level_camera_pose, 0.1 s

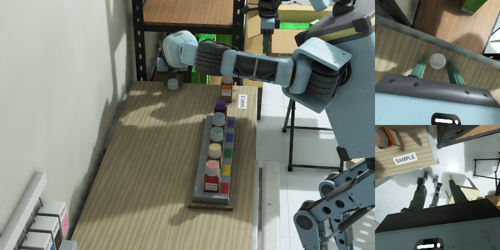R 281 922 1918, 1 100 0, 11 0 99, 56. L -65 1065 1909, -1 92 40, 100 0 1, 49. Base. Camera 1102, 0 55 83, 100 1 0
R570730729501600500511500599056 L484766727499592540600500501049 B500500500

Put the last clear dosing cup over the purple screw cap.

L484767727499592540600501501035
